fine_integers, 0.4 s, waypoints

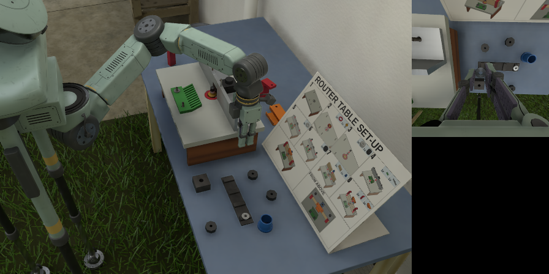R 702 -128 185, 0 0 -100, 4 -100 0, 20. Base. Camera 344 -894 1030, 21 67 -71, 96 -29 1
70185,-12834,18469,31361,621,60,2029,0,0,0

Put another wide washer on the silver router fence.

73454,-3782,26048,31412,622,53,1508,19,21,0
